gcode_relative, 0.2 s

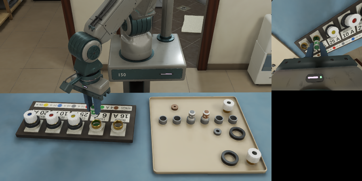R 517 -143 119, 0 -1 -100, -52 -86 1, 21. Base. Camera 1145 -11 710, -77 0 -64, 1 100 -1

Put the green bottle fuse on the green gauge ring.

G91 G1 X0.0 Y0.1 Z-18.2 A0.0 B-0.5 C0.0 S0.0
